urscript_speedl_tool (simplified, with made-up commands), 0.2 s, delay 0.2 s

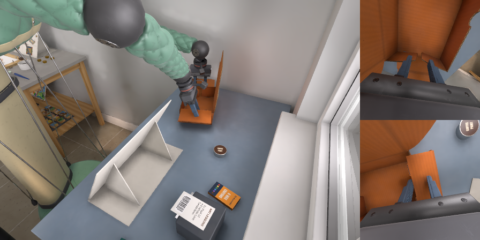R 57 618 799, 33 94 -11, -19 -4 -98, 35. L 91 618 1029, 2 100 0, -98 2 21, 41. Base. Camera 700, -2 64 77, 100 4 0

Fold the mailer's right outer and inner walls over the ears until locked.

right: speedl(in_tool([0.013, -0.003, -0.017, -0.08, 0.08, -0.04]), a=5)
right: rq_move(229)
left: speedl(in_tool([-0.007, -0.006, -0.009, -0.03, -0.01, 0.01]), a=5)
left: rq_move(156)
set_base([0.002, 0.001, 0.00])
